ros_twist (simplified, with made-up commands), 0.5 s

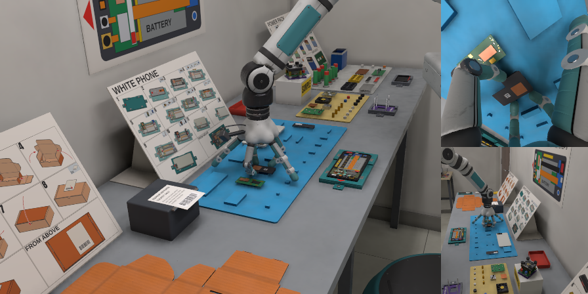R 628 212 13, 1 0 -100, -32 -95 0, 55, tips 0 -35 136, 112 -36 129, 21 29 137, -21 29 137, -113 -37 129. Base. Camera 519 1361 576, 16 -90 -39, -99 -15 -6

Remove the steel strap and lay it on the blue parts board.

twist: {linear: {x: 0.000, y: -0.001, z: 0.034}, angular: {x: 0.00, y: 0.00, z: 0.00}}
gripper: {position: 0.055}
thumb: {thumb_x: 0.000, thumb_y: 0.000, thumb_z: 0.000}
index: {index_x: 0.000, index_y: 0.000, index_z: 0.000}
middle: {middle_x: 0.000, middle_y: 0.000, middle_z: 0.000}
ring: {ring_x: 0.001, ring_y: 0.000, ring_z: -0.002}
little: {little_x: 0.000, little_y: 0.000, little_z: 0.000}
cmd_vel: {linear: {x: 0.000, y: 0.000}, angular: {z: 0.000}}
